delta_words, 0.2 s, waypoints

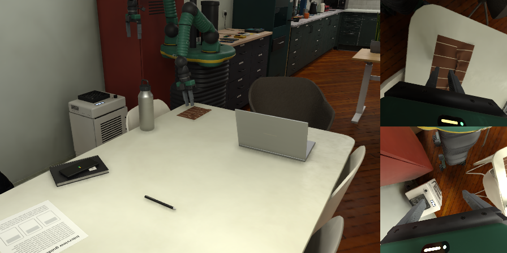R -382 341 2364, 0 100 0, 71 0 -71, 110. L 0 689 1960, 20 97 -13, 81 -24 -53, 27. Base. Camera 739, 0 39 92, 100 0 0

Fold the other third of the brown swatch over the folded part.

R right 0 tipaway 0 L left 6 down 1 away 3 tipaway 6 tipleft 8 open 5 B500500500
